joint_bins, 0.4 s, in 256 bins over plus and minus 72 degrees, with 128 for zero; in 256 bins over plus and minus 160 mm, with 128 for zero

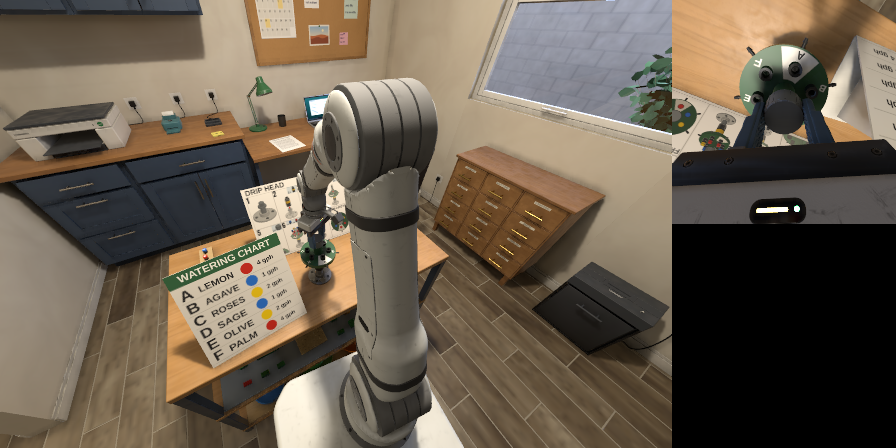R joints 1 15 118 0 46 144, 497 -6 199, 0 0 -100, -58 81 0, 40. Torso joints 506. Base. Camera 1 120 743, 68 -27 -68, -36 -93 0

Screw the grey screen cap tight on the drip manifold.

128 128 128 128 128 128 127 128 128 128 128
